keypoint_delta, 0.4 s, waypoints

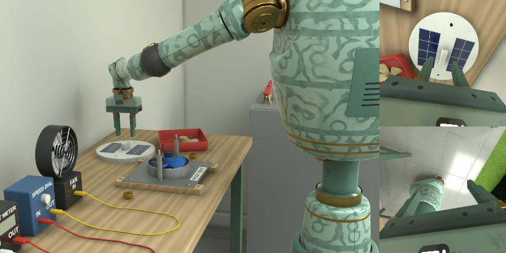R 601 554 1761, 0 100 0, 97 0 25, 110. L -222 472 1644, 1 100 0, -96 1 27, 42. Base. Camera 545, 0 27 96, 100 1 0

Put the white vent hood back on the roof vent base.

R500500500 L498542498499500501499501501 B500500500
